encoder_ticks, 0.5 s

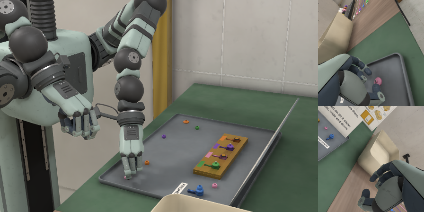R joints 162 59 50 116 74 -11 -37, 455 -308 175, 1 1 -100, 100 0 1, 10, tips 14 23 90, 14 56 92, 6 36 62, -8 34 55. L joints 129 -6 57 99 27 0 -28, 444 -147 14, 0 0 -100, -64 77 0, 13, tips 14 -22 91, 14 -58 91, 5 -36 62, -8 -34 55. Torso joints 518. Base. Camera 1019 -879 549, -52 78 -36, 84 55 -1
3891,2725,2615,3370,2887,1924,1622,10,14,23,90,14,56,92,6,36,62,-8,34,55,3517,1974,2691,3177,2351,2043,1732,13,14,-22,91,14,-58,91,5,-36,62,-8,-34,55,518,0,0,2048

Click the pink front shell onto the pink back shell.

3892,2725,2615,3370,2887,1924,1622,10,14,23,90,14,56,91,6,36,61,-8,34,55,3504,1968,2682,3177,2345,2058,1729,7,14,-24,89,14,-53,91,5,-36,62,-8,-34,55,518,0,0,2048
